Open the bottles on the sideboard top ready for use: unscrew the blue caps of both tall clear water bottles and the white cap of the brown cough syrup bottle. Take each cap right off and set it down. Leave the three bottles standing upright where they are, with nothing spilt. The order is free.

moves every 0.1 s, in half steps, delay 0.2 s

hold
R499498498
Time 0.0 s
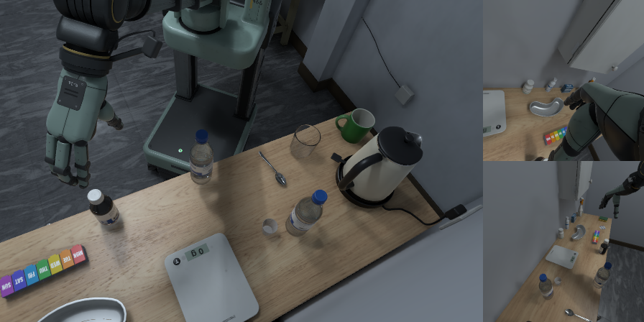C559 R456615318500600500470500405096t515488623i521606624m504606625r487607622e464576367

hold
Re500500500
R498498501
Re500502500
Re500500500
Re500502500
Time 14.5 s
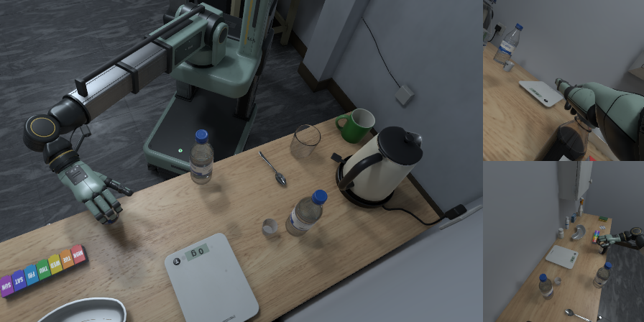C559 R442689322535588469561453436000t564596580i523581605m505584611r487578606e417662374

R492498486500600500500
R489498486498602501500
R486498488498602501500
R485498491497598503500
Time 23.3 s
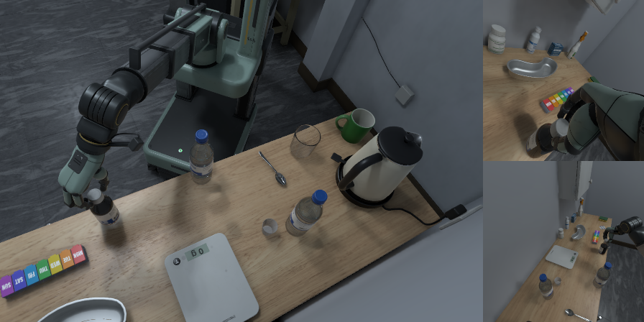C559 R436674323500600500442500419031t515523624i524568625m506569625r490540566e454633371

Rt501509498i499496498m500497498r500500498
Rt501516496i499493497m500494497r500500497
Rt502518495i499492497m499493497
Ri499491498m499492498r500500497
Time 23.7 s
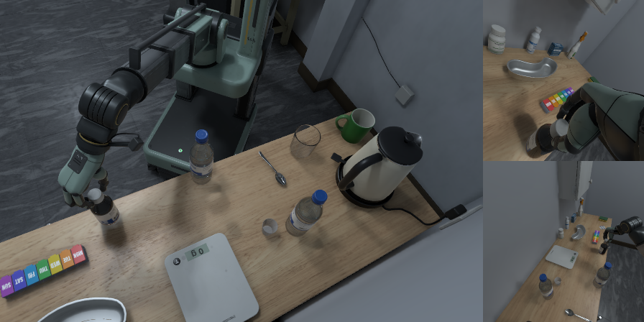C559 R436674323500600500442500419028t515524625i524566626m506566625r490540566e454633371

Rr500500497
Rt501516496m500492497
Rr500501497
hold
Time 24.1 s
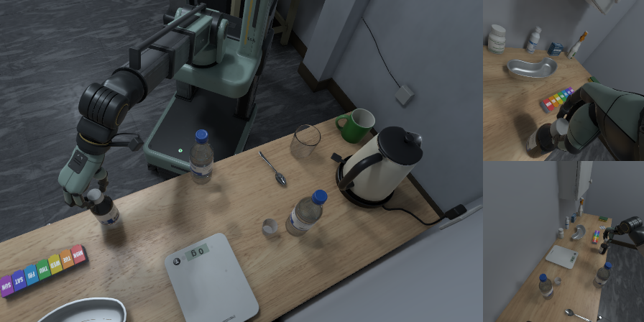C559 R436674323500600500442500419025t516526624i524566625m506566625r490540562e454633371

R497496500
R498490501r500501497
R498488501
hold
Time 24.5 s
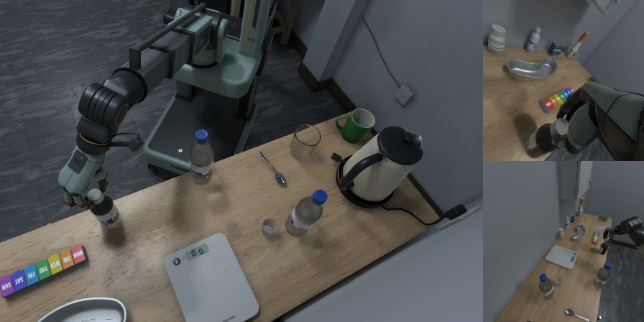C559 R436674323500600500442500419025t516525624i524566625m506566625r490541559e454633371

R499496498t500516496r500501499
hold
hold
hold
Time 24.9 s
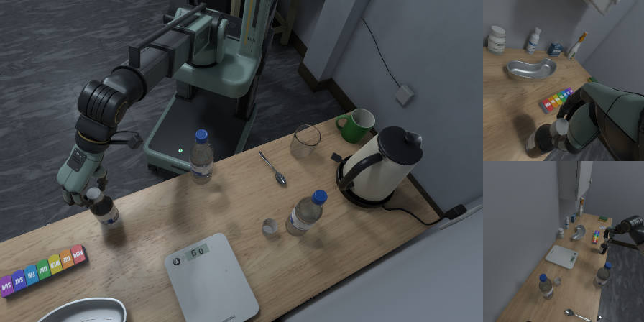C559 R436673324500600500442500419025t516525624i524565625m506566625r490542556e454631371

R500490500
R500478500
R502464490
R508460478
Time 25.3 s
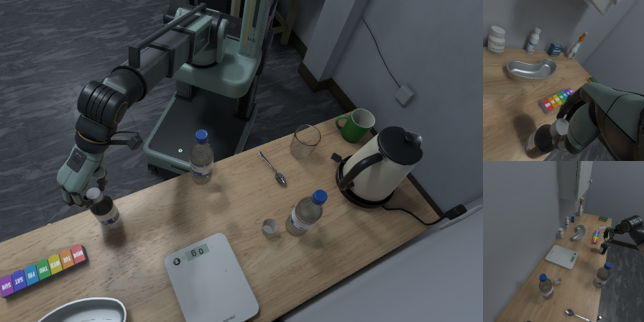C559 R436673323500600500442500419025t515525624i524565625m506566625r490543556e454631371

R525488452502496499500
R544528434502488499500
R566570445500472500500
R579594477500458500500
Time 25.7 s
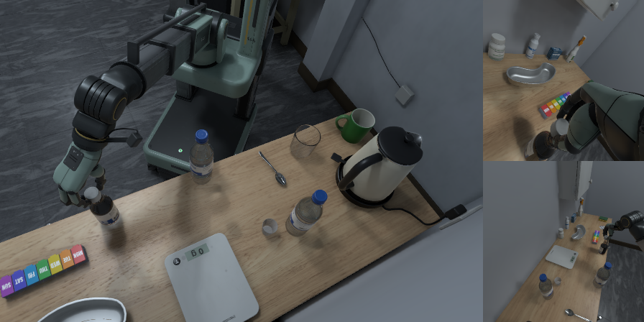C559 R437667320500600500442500418025t515525624i524565625m506566625r490543556e455626367

R580602523499452498500
R577604551499452498500
R563602562499456498500
R549598558499462498500
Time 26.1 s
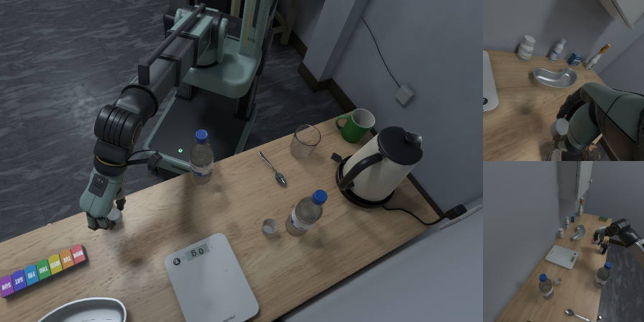C559 R450681314500600501460501408025t515525624i524565625m506566625r490543556e461638364

R528584539499474498500
R515570522500484500500
R505548509500492500500
R501530502
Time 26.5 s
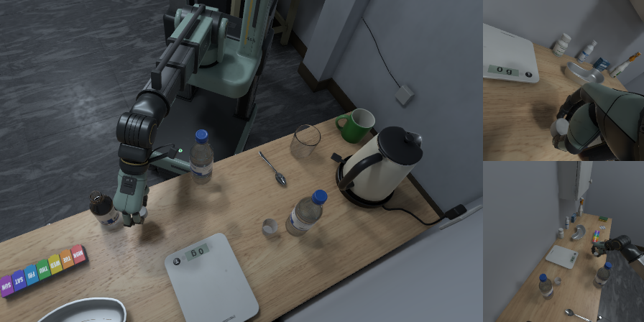C559 R459696323500600500480500402025t515525624i524565625m506566625r490543556e464653375

R498516501
hold
hold
hold
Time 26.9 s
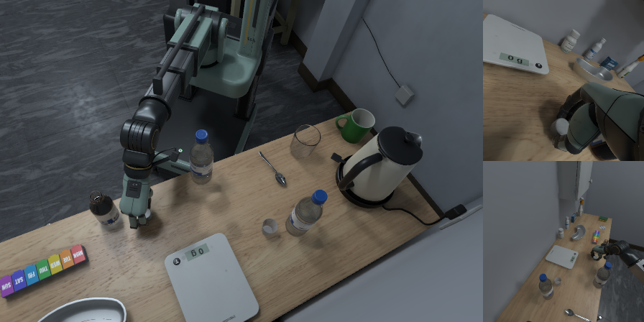C559 R460705325500600500486500401025t515525624i524565625m506566625r490543556e464659377

Rt500513497i498493498m500495498
Rt500504499i499498499m500498499
Rt500499500i500501500m500501500
R499500498
Rt500499500i500501500m500501500
Ri500501500m500501500
Rt500497500i500503500m500503500
Rt500493500i500508500m500507500r500499503
Rm500507500r500499505
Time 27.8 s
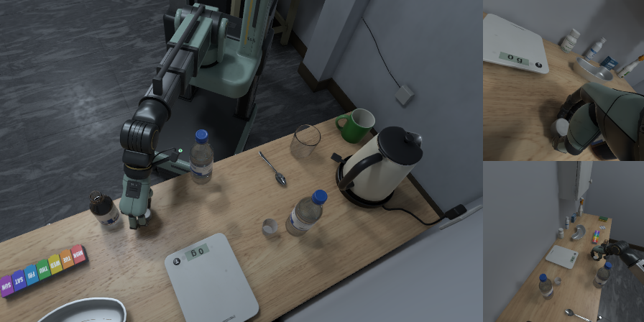C559 R460705325500600500485500401029t515523624i524567625m506567625r490543556e464659377

Rt500497500r500499505
Rr500499506
Rm500501500r500499505
R500494500
